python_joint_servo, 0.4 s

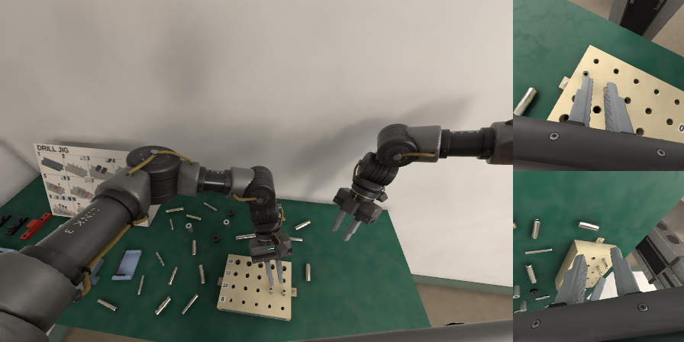R joints 96 50 -119 112 -60 26 35, 375 -278 178, -40 34 -85, -85 -48 21, 30. L joints 75 -6 -106 87 -65 25 7, 283 -74 111, -63 -12 -77, -8 99 -8, 16. Torso joints 849. Base. Camera 131 -9 725, 68 -5 -73, -8 -100 0
right.servo_j([1.680, 0.869, -2.075, 1.958, -1.045, 0.455, 0.619])
right.gripper.move(0.030)
left.servo_j([1.317, -0.113, -1.850, 1.513, -1.136, 0.430, 0.130])
left.gripper.move(0.016)
torso.move(0.849)
base.move(0.000, 0.000, 0.000)

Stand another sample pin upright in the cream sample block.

right.servo_j([1.589, 0.609, -2.013, 1.822, -1.106, 0.357, 1.506])
left.servo_j([1.414, 0.300, -1.835, 2.023, -0.991, 0.162, -0.344])
left.gripper.move(0.030)
